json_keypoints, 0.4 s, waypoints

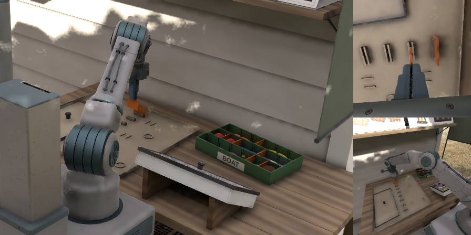R 640 343 99, 0 0 -100, 100 -2 0, 2. Base. Camera -867 -867 895, 76 51 -41, 58 -81 7
{"arm": {"points": [639.8, 342.0, 218.8, 628.9, 342.7, 98.8, 650.6, 342.3, 98.8]}, "base": [0.0, 0.0, 0.000]}

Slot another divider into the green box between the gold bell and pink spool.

{"arm": {"points": [636.2, 250.4, 251.1, 626.7, 254.0, 131.1, 645.4, 246.9, 131.1]}}
